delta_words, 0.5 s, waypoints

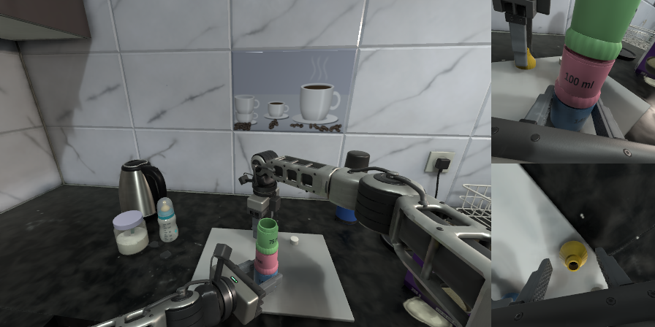R 53 399 521, 0 100 0, 54 0 84, 65. L 48 399 363, 71 25 66, 68 0 -73, 52. Base. Camera 440, 0 35 94, 100 0 0

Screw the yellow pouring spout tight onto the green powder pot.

R down 19 away 1 tipaway 0 close 40 L down 2 tipaway 0 close 10
